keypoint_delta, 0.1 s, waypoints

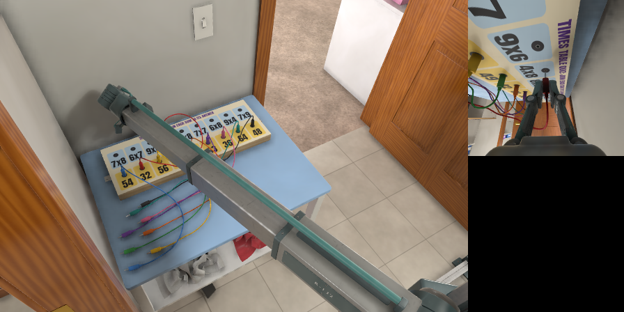R -246 946 887, 53 82 20, -35 0 94, 12. Base. Camera 1030, 2 78 63, 100 -2 0

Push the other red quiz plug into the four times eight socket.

R500500500496500511504500490 B500500500
